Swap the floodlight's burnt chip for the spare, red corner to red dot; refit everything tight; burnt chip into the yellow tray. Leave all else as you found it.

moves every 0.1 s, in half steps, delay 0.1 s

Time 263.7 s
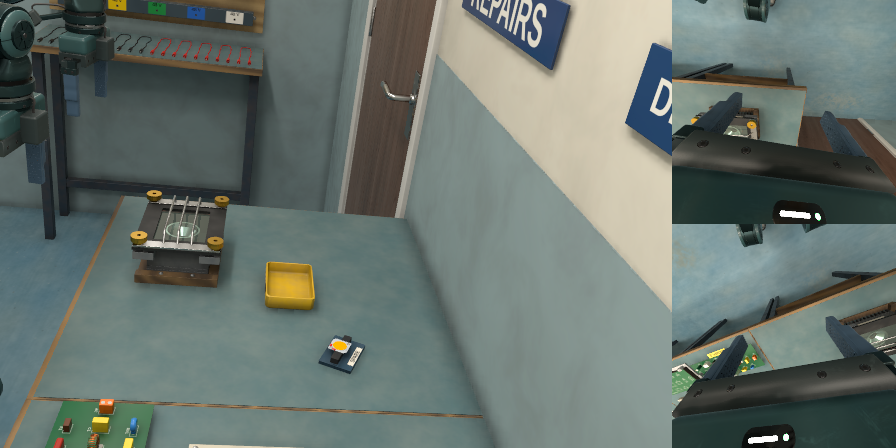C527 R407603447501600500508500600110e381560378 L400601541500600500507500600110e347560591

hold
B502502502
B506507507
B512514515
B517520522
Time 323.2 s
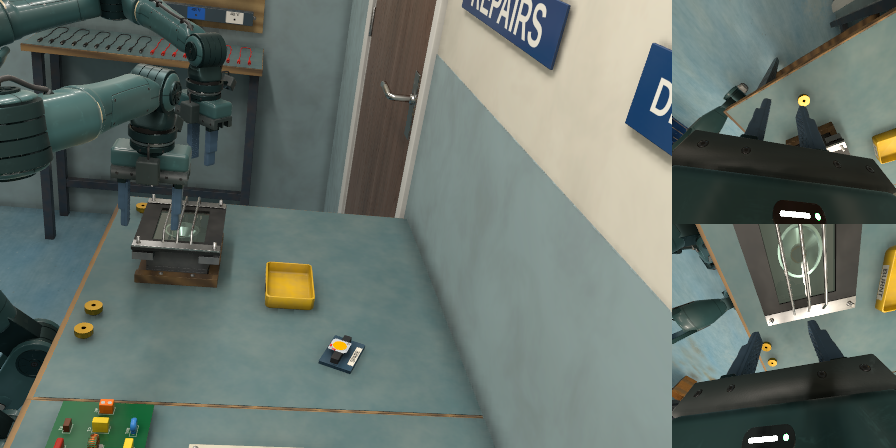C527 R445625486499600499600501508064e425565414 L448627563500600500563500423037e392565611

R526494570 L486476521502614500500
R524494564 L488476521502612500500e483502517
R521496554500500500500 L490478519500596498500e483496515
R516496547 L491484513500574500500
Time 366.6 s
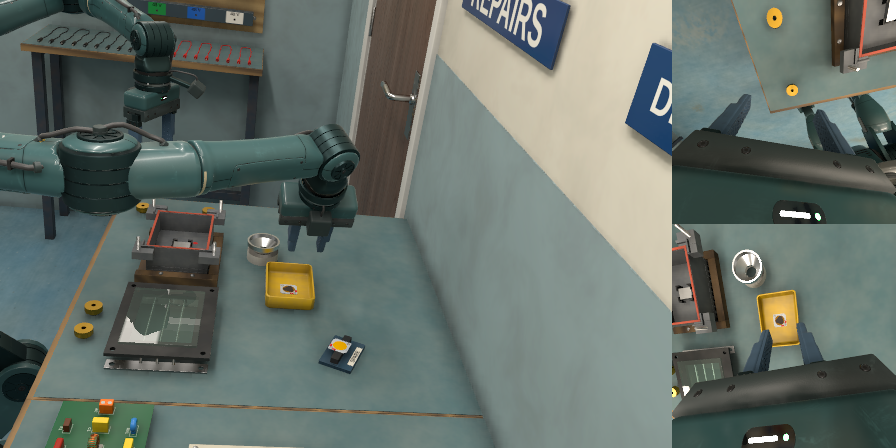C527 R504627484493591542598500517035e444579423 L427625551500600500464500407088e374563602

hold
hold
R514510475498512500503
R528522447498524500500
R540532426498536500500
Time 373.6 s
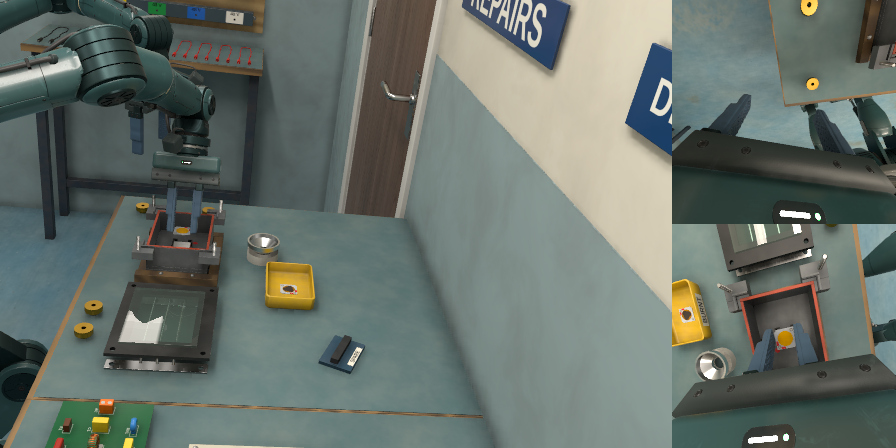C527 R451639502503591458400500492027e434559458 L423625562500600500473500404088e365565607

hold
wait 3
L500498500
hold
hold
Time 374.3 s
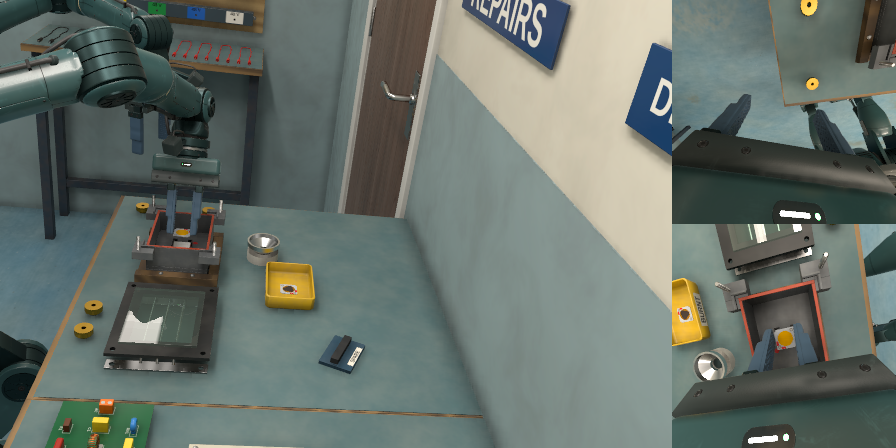C527 R452639502503591458400500492027e434559458 L423624562500600500473500404088e365565607

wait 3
R500512500
R500524500
R498524500
R498518502
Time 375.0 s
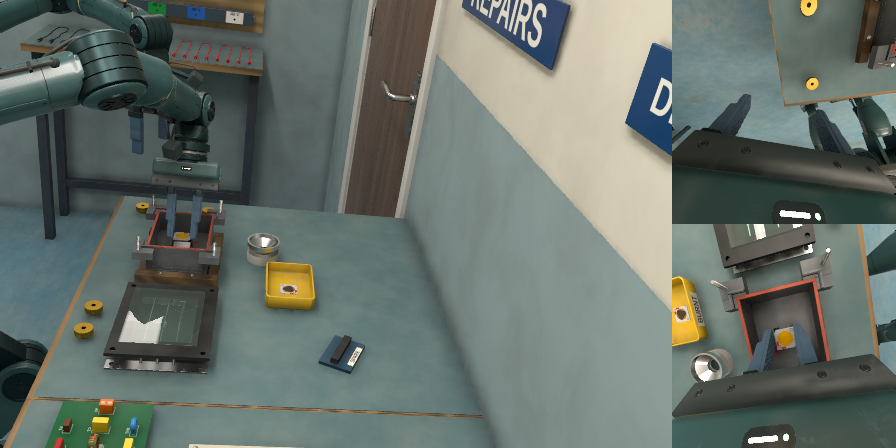C527 R452641502504591458400500492027e434561459 L423624562500600500473500404088e365565607

R500512502 L498500500
R500508500
R500506498
hold
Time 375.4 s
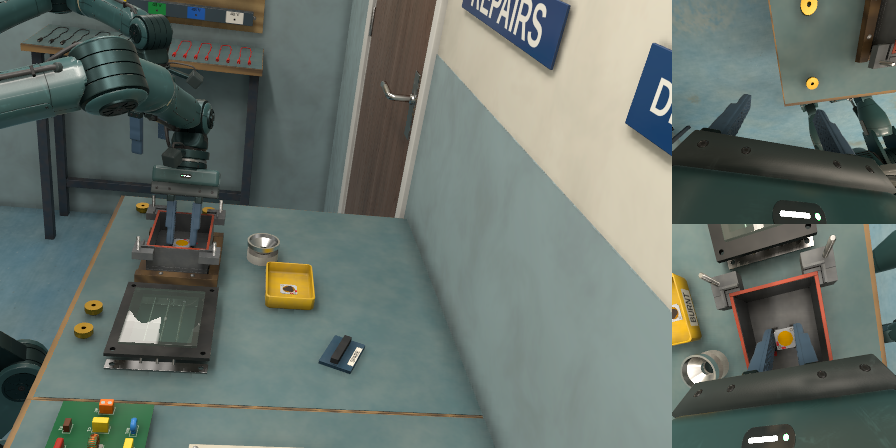C527 R452644502504591458400500492027e435562459 L423624562500600500473500404088e364565607

R500506500
hold
hold
R500506498500500500507
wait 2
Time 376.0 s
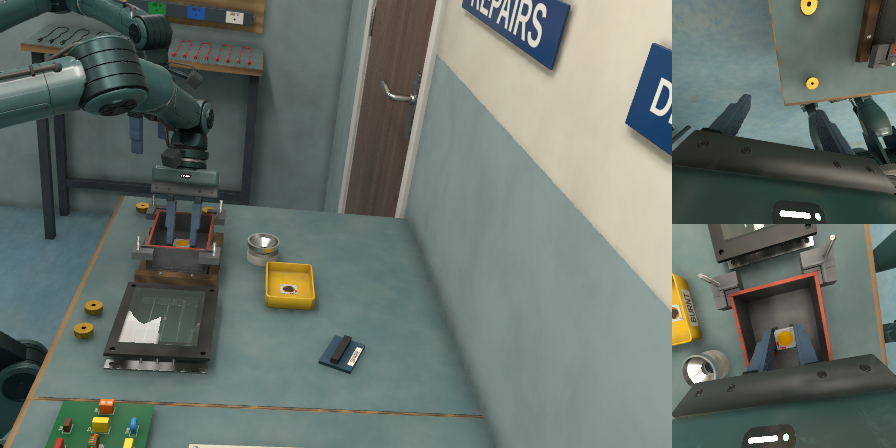C527 R451644502504591458400501492031e435562459 L423624562500600500473500404088e364565607

hold
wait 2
R502476500
R502450500
R500436500
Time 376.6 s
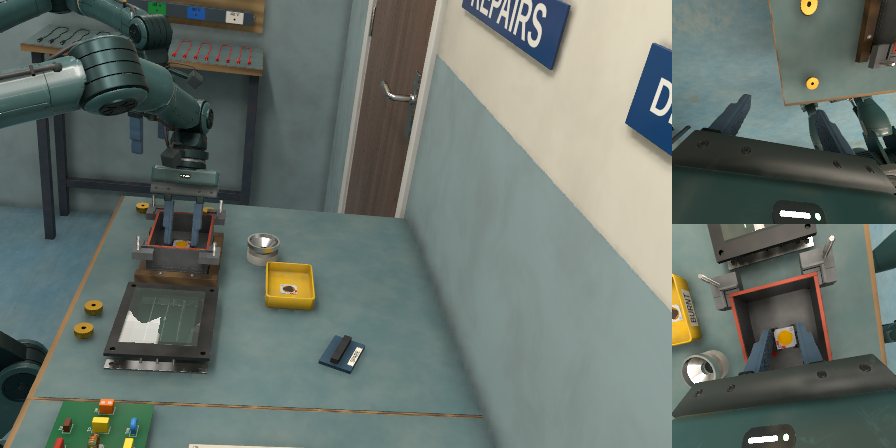C527 R452641502504591458400501492034e434559458 L423624562500600500473500404088e364565607

R500436500500500502500
R504436502500494504500
R512442505503482508538
R535468511510454521500
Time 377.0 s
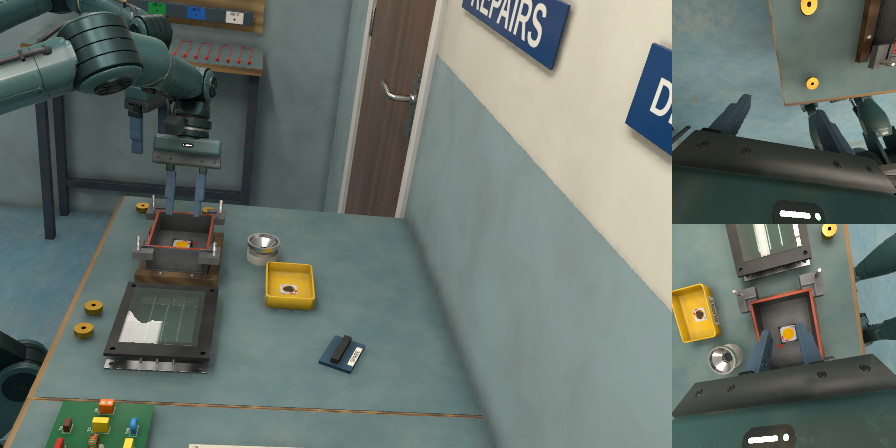C527 R452628502503591459401499490034e433554456 L423624562500600500473500404088e364565607

R556496519517424533500
R566514522521408534500
R568518522523402532500
R568520524522398526500
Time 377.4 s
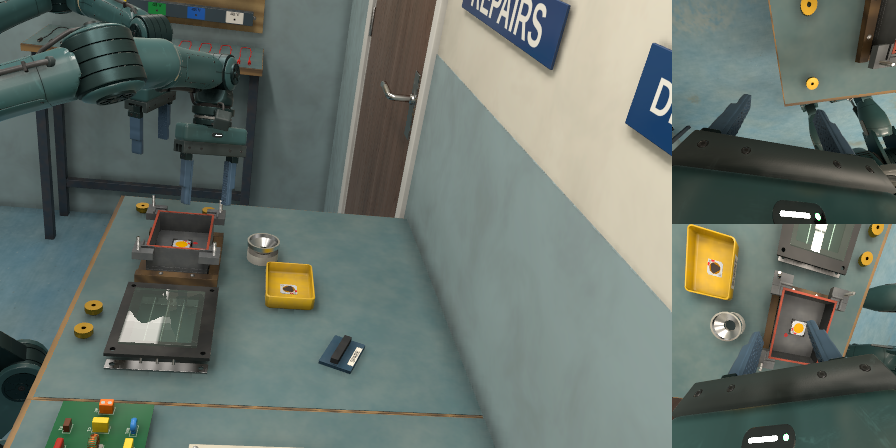C527 R464626507502596473426483435071e437561453 L423624562500600500473500404088e364565607

R568524524524398522500
R566534524523400516500
R562544523523404512500
R550542518519420506500
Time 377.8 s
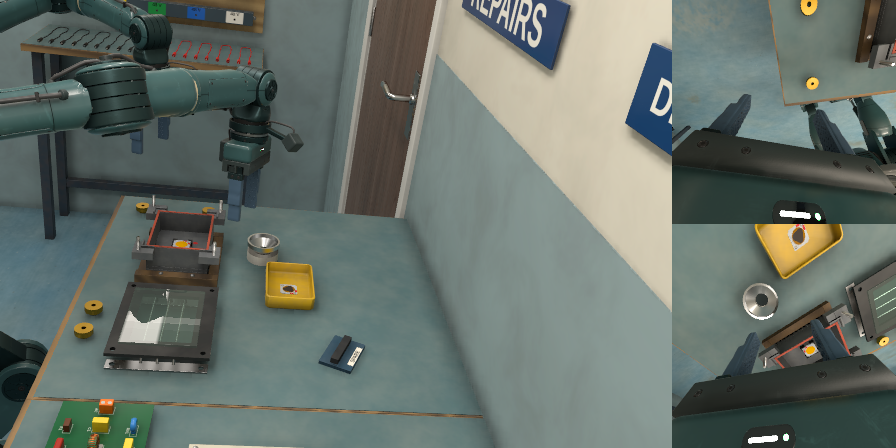C527 R479632511501600491494491401072e439572454 L423624562500600500473500404088e364565607

R537534515514440503500
R521520510508466499500
hold
hold
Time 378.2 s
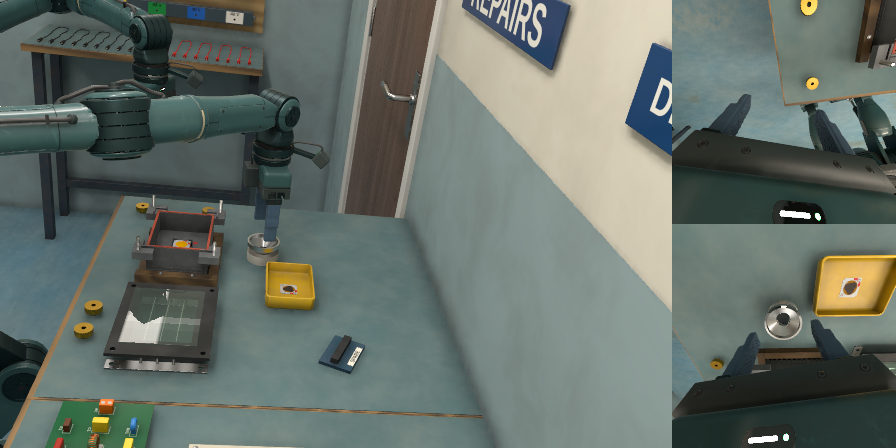C527 R486638514500600500531500405072e438577456 L423624562500600500473500404088e364565607

hold
hold
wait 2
R500514500
R500526500
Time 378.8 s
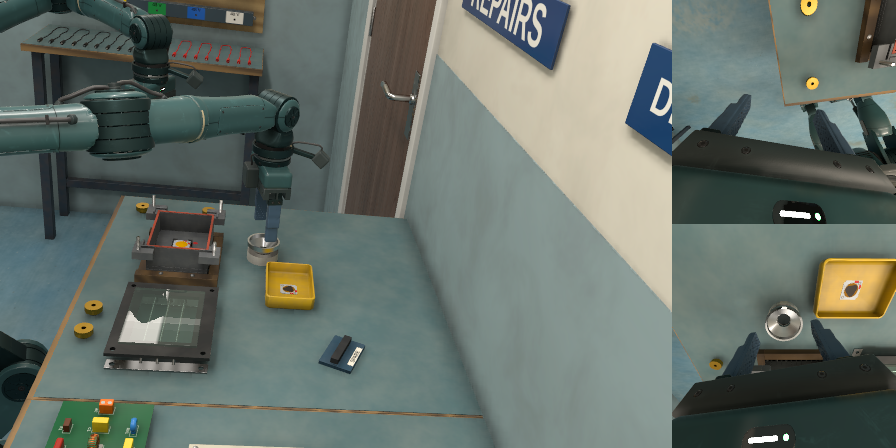C527 R486638514500600500531500405072e439577456 L423624562500600500473500404088e364565607

R500532500
R498530500
R498522500
R500512500
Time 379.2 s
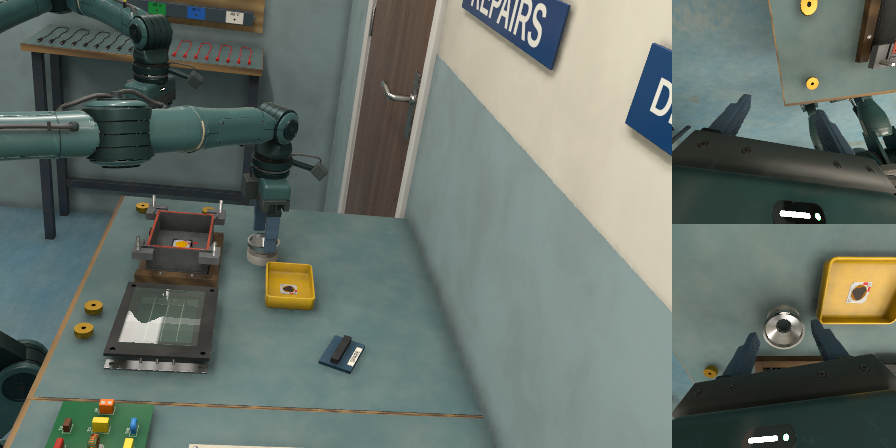C527 R486644514500600500531500405072e439580456 L423624562500600500473500404088e364565607

hold
hold
R500500500500498500477
hold
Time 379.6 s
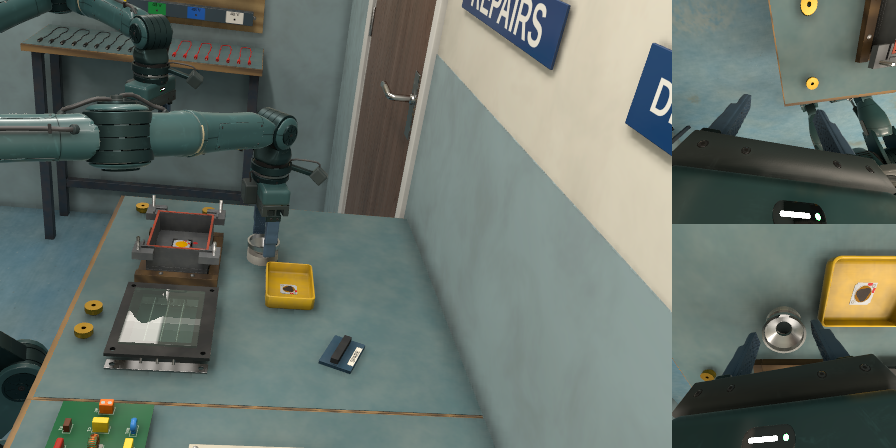C527 R486646514500600500531500405072e438581457 L423624562500600500473500404088e364565607

hold
hold
hold
hold
R498472500500500500490
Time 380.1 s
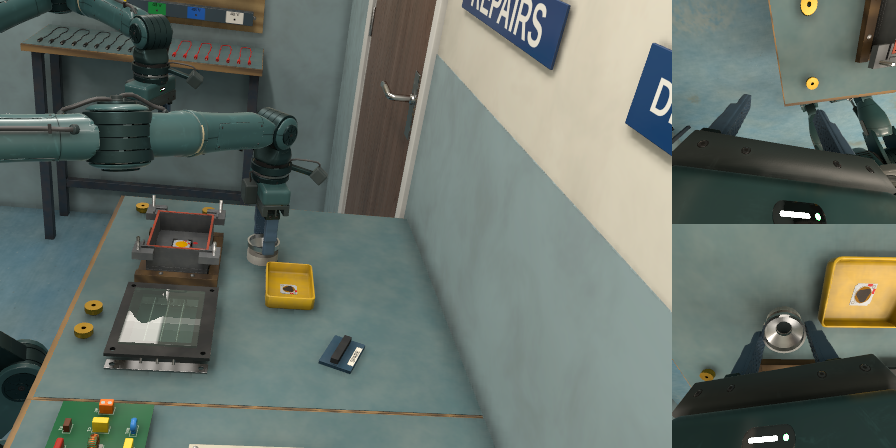C527 R486646514500600500532500405057e438581457 L423624562500600500473500404088e364565607

R494440499
R486416495500498500500
R471408492500494502500e503438468
R446416485500488502500e505434445
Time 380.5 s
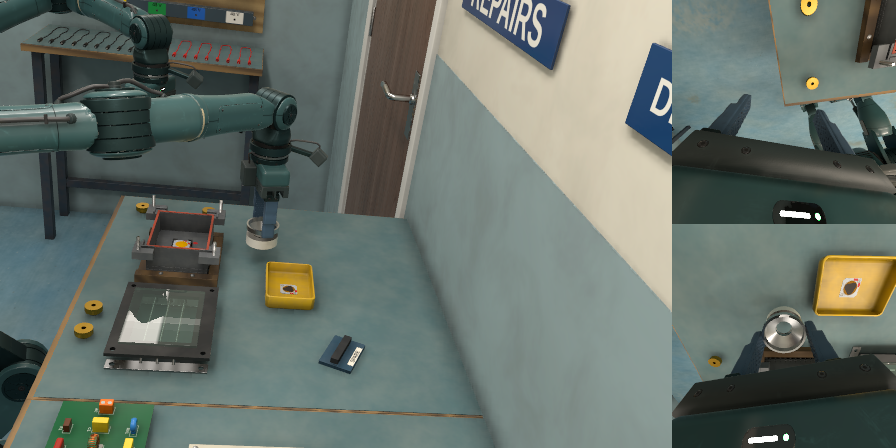C527 R484635513501600500532500405057e439574454 L423624562500600500473500404088e364565607

R420434477500482502500e506438429
R403456472500478502500e502448426
R397476471500478502500
R403500474500480502500
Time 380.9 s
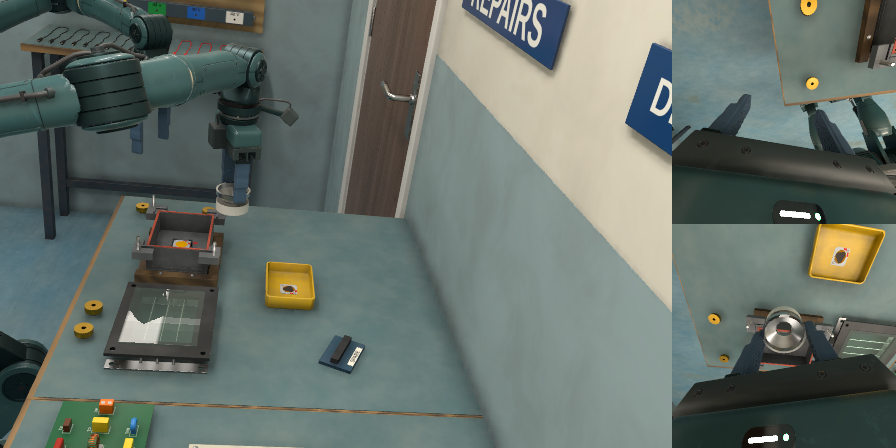C527 R468620509501600500544500410057e440560439 L423624562500600500473500404088e364565607

R420520479500482502500
R453542488
R484558495
R498560500500498500500
